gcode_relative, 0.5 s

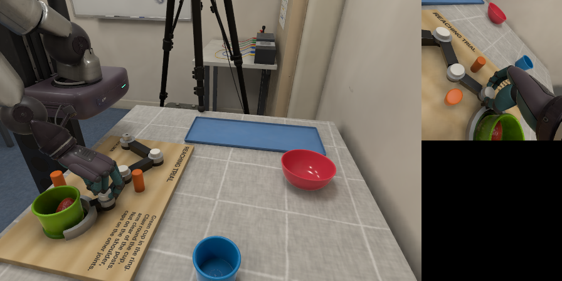R 249 -249 67, -1 0 -100, 99 13 -1, 24, tips 15 26 124, 24 64 125, 6 65 125, -10 43 56, -22 42 51. Base. Camera 578 -665 498, -14 84 -52, 98 17 1

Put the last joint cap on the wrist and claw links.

G91 G1 X-1.6 Y-0.1 Z-10.0 A0.0 B0.0 C0.0 S8.3
M100 (thumb) -0.5 2.0 -1.0
M100 (index) -0.9 -1.7 -1.0
M100 (middle) 0.1 -1.3 -0.9
M100 (ring) 0.1 -0.1 -1.3
